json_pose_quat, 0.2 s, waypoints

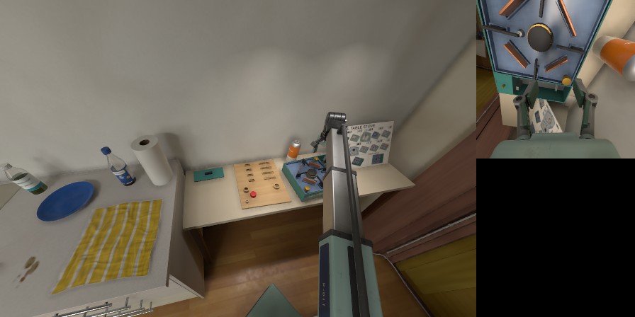R 804 407 173, 7 -2 -100, 19 98 0, 63. Base. Camera 10 230 789, 48 53 -70, 74 -67 0
{"arm": {"position": [0.804, 0.407, 0.173], "rotation": [0.038, 0.096, 0.995, -0.005], "gripper": 0.063}, "base": [0.000, 0.000, 0.000]}

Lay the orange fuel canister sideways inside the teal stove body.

{"arm": {"position": [0.798, 0.457, 0.187], "rotation": [0.060, 0.002, 0.998, -0.002], "gripper": 0.075}}
